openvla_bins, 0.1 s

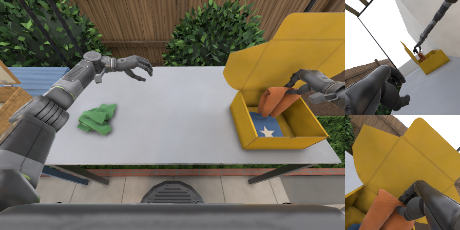R 477 -112 564, -3 14 99, -6 -99 14, 1, tips 15 34 125, 22 50 126, 2 49 126, -13 88 122, -28 95 107. L -122 -183 646, 67 37 65, -74 44 51, 33, tips 15 -23 124, 21 -71 125, 4 -71 125, -12 -72 121, -28 -74 109. Base. Head 0 54. Camera 630, 0 -57 -82

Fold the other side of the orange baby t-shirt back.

127 125 120 124 129 127 0 128 128 128 128 128 128 128 128 128 128 128 128 128 128 128 128 128 128 128 128 128 88 128 128 128 128 128 128 128 128 128 128 128 128 128 128 128 128 128 128 128 128
